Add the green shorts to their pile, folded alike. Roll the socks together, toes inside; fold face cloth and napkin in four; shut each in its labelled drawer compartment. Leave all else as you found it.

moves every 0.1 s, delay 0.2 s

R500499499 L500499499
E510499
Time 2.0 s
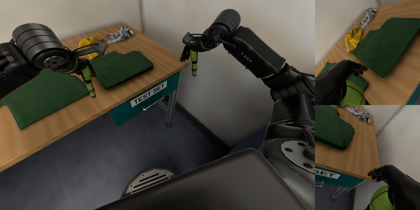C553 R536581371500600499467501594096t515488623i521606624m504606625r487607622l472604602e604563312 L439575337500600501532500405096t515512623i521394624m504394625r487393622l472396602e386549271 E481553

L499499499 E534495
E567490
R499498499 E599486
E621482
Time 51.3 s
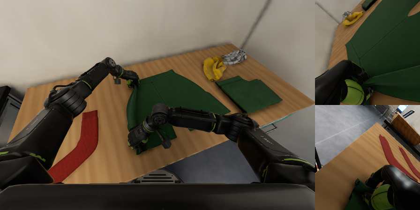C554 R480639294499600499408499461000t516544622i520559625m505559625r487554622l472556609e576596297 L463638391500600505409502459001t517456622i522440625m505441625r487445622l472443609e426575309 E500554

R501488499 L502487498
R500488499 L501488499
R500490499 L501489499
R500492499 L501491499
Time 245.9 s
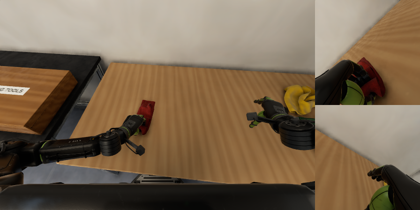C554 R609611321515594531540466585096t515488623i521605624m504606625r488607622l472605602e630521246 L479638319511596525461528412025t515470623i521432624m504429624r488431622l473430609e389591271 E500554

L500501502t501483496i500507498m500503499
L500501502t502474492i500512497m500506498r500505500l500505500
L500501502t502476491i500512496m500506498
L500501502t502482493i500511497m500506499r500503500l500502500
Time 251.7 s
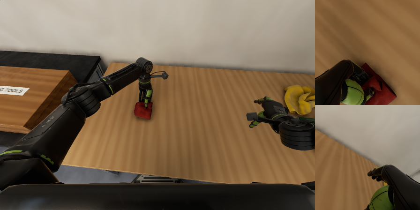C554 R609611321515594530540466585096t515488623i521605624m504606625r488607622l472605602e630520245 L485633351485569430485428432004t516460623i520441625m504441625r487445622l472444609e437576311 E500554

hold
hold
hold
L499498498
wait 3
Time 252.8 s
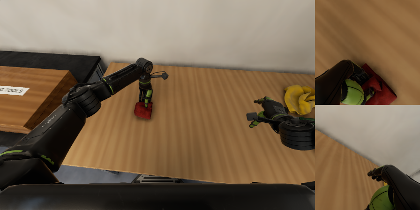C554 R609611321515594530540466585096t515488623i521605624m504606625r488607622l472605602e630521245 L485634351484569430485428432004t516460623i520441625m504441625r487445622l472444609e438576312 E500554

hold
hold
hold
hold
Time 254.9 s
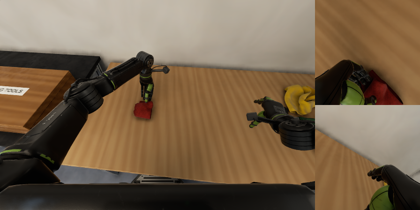C554 R609611321515594530540466585096t515488623i521605624m504606625r488607622l472605602e630520245 L487628357485575436483434427033t515477624i521429625m504429625r488429622l473427609e439572313 E500554

L499489493515502495500t500502500i500498500m500499500r500498500l500498500
L498489494515502496500m500499500
L498491493515501496500t500502500i500498500m500498500l500498500
L498494492515501496500m500499500l500499500
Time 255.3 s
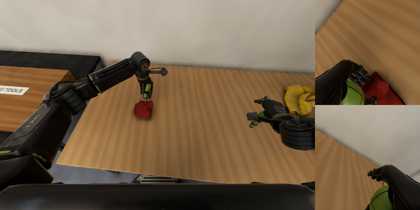C554 R609610321515594530540466585096t515488623i521605624m504606625r488607622l472605602e630520245 L487624357489587453479451415037t515479624i521428625m504427625r487427622l473425609e425573310 E500554

L497497491515501496500
L496499489515501495500
L496499487515501495500m500499500r500499500
L495500483515501495500
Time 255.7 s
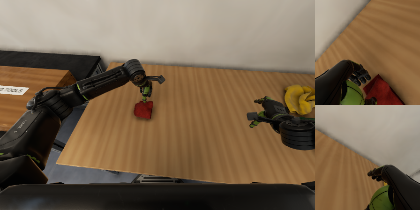C554 R609610321515594530540466585096t515488623i521605624m504606625r488607622l472605602e630520245 L486621355494597478474477406040t514481624i521425625m504426625r487426622l472423609e414575305 E500554

L494501480515501495500
L493502478515501496500
L493502476515501496500l500499500e479509478
L493503474515501495500
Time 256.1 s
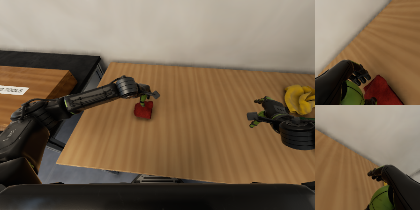C554 R609610321515594530540466585096t515488623i521605624m504606625r488607622l472605602e630520245 L484622349501600502472502404041t514481624i521425625m504425625r487425622l472423609e404580297 E500554

L493504475514501495500
L493504477512501496500
L494503481510501497500
L496503485507501498500
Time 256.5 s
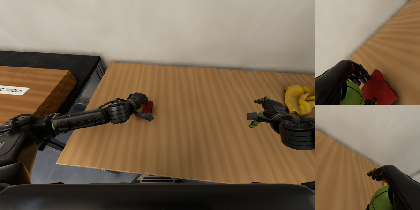C554 R609610321515594530540466585096t515488623i521605624m504606625r488607622l472605602e630520245 L482623340507597522472523407041t515481624i521425625m504425625r487425622l472422609e395585286 E500554

L497502491504500499500
hold
hold
hold
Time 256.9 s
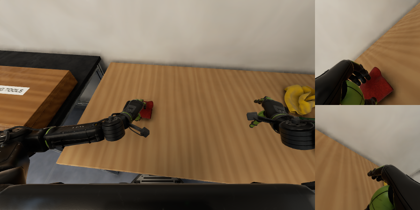C554 R609610321515594531540466585096t515488623i521605624m504606625r488607622l472605602e630520246 L481624334511593535472537411041t515481624i521425625m504425625r487425622l472422609e392588279 E500554

hold
L498502501500499500500t500501500i500499500r500499500
L498506503500497500500t500502500i500498500m500499500r500498500l500499500
L497510505499495500500
L497512506498493500500t501502500i500498500m500498500r500498500l500498500
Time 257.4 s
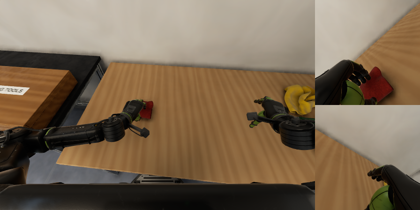C554 R609610321515594530540466585096t515488623i521605624m504606625r488607622l472605602e630520245 L480625334511593535473537411041t514481624i521425625m504425625r487425622l472422609e392588279 E500554

L498513506498493500500e510507504
L499514505499494500500e510506504
L499513504500496500500
L499512502
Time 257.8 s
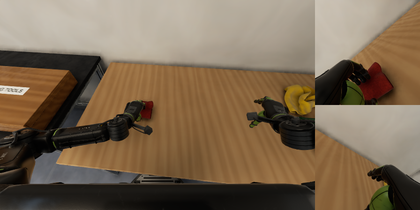C554 R609610321515594530540466585096t515488623i521605624m504606625r488607622l472605602e630520245 L479631336508594534481535408045t515483624i521423625m504423625r487422622l472421609e395592280 E500554

L500508501
L500505500
L499503500
hold
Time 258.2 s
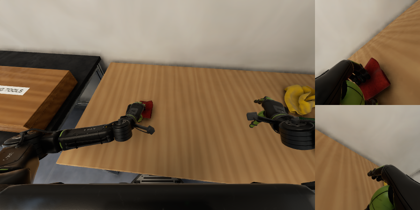C554 R609610321515594531540466585096t515488623i521605624m504606625r488607622l472605602e630520245 L479636338506594534484535408046t515483624i521423625m504423625r487422622l472420609e397594280 E500554

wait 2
Lr500503500l500503500
L499501501t500494500i500502500m500501500r500506500l500505500
Lt501484498i500507499m500504499r500505500
L500501501t501481497i500509499m500505499l500503500
L500501501t502476494i499514498m500508499r500503500l500503500
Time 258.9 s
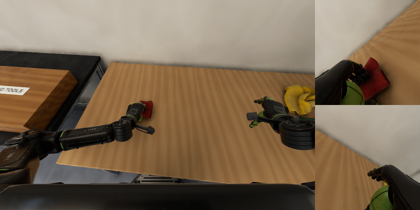C554 R609610321515594531540466585096t515488623i521605624m504606625r488607622l472605602e630520246 L479637338506594534484535408045t515482624i521423625m504423625r487425622l472423609e397594280 E500554

L499501501t502478492i499516497m500509498r500505500l500504500
L499501500t501484494i500514497m500509499r500506500l500506500
L499502500t500493498i500510498m500507499r500506500l500506500
L499502500t500499501i500508499m500505500r500505500l500505500
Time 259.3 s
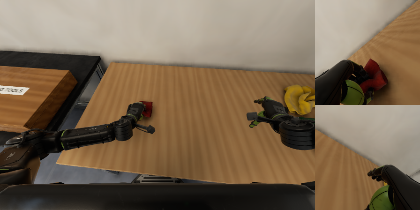C554 R609610321515594530540466585096t515488623i521605624m504606625r488607622l472605602e630520245 L480637339506594534484535408016t517461620i521432624m504429624r487429622l472427609e398594280 E500554

L499502500t500500501i500506499r500504500l500504500
L499503500t500501501i500505499r500504500l500504500
L499503500m500503500
L499503500r500503499
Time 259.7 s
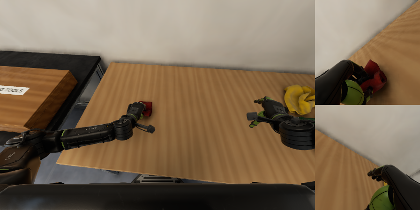C554 R609610321515594531540466585096t515488623i521605624m504606625r488607622l472605602e630520246 L480637340507594535484535408008t516458620i521436624m504434624r487436622l472434609e398594280 E500554

L499504501t500496499i500506499m500504500
Lt501487495i500510497m500506498l501501500
L499504501t502484493i500512497m500507498r500502500
Lt502482492i499513496m501507498l500502500
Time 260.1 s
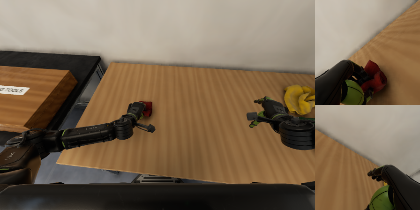C554 R609610321515594531540466585096t515488623i521605624m504606625r488607622l472605602e630521246 L480637341507593535484536408007t516459621i521438624m504436624r487439621l472437609e398594280 E500554

L499505501r500502500
L499505501t502482492i499514496m500507498r500502500l500502500
L499505501i500514495m500508497r500502500
L499506502t502481491i500515495r500502500l500502500
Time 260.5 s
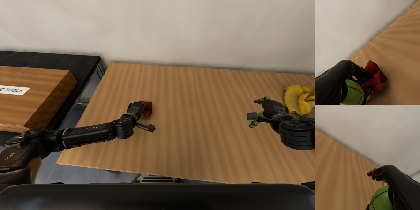C554 R609610321515594531540466585096t515488623i521605624m504606625r488607622l472605602e630521246 L480637341507593535484536408004t516457621i520438624m504438624r487440622l472439609e398594281 E500554

Lm501508498r500502500
L499506501
Lr500502500
Li499515495m500508497
Lt502480491l500501500
hold
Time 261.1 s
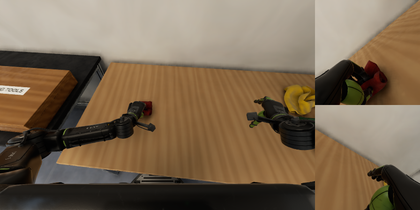C554 R609610321515594531540466585096t515488623i521605624m504606625r488607622l472605602e630521246 L480637342507593535484536408003t516457621i521439625m504439625r487442622l472441609e398594281 E500554

Li500516494m500508497r500502500
Lt502479490
hold
Lm501509497
hold
Ll500501500
Lt502479490
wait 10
L499503501495500501500
L499500501492500502500
L500496502489500502500
L500491503487500502500i499517494
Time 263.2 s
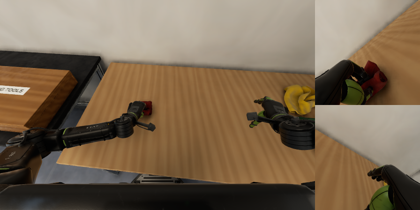C554 R609610321515594531540466585096t515488623i521605624m504606625r488607622l472605602e630521246 L480637342506594533484534407003t517457621i521439625m504439625r487443622l472443609e399594282 E500554

L500489503486500503500
L500487503486500503500
L500487503486500502500t502478489r500502499
L500488503486500502500i499517494m500508497l500501500e508485518
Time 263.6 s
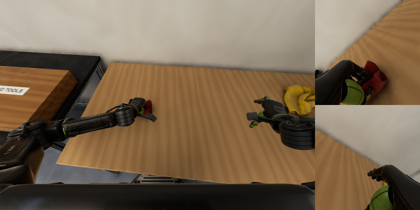C554 R609610321515594530540466585096t515488623i521605624m504606625r488607622l472605602e630520245 L480634342503599516483516403003t517458622i521439625m504440625r487444622l472443609e400590287 E500554

L501489505486500502500
L501489508487500503500t502477489m500508497
L501489510487500503500m500508497
L501490512486500502500
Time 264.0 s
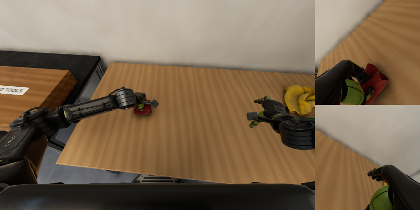C554 R609610321515594530540466585096t515488623i521605624m504606625r488607622l472605602e630520245 L481629343499600494483494402003t517458622i522440625m504441625r487445621l472444609e404584295 E500554

L501493513487500502500t502476488i498517493m501509496r501501500l501501500
L501495513487500502500
L501497514487500503500
L502499515487500503500i500518493r500501500
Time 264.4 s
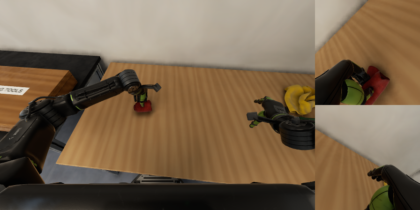C554 R609610321515594530540466585096t515488623i521605624m504606625r488607622l472605602e630520245 L481625348496596474483473405002t517458622i521440625m504442625r487446621l472444609e411579302 E500554

L502501516487500502500
L501502516487500502500
L501504515488500502500
L501504514488500502500m500508497
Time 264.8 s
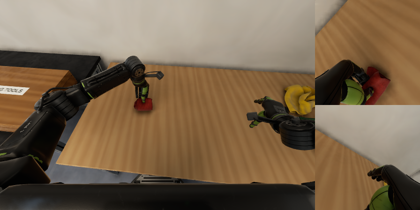C554 R609610321515594530540466585096t515488623i521605624m504606625r488607622l472605602e630520245 L482625354492588454484453413002t517458622i520440625m505442625r488447622l473445609e421576308 E500554

L501506512490499502500
L501508511493499502500t502475488
L500510508494500502500
L500509506495500501500
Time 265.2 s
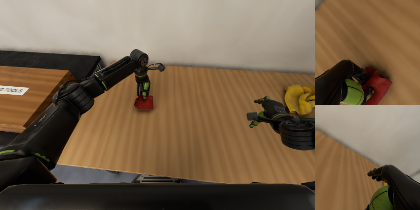C554 R609610321515594530540466585096t515488623i521605624m504606625r488607622l472605602e630520245 L483626359490579440486439422002t517458622i520440625m504442625r488447622l473445609e434573312 E500554

L500507503497500501500
L499505501r500501500
L499502500500500500500l500501500
hold
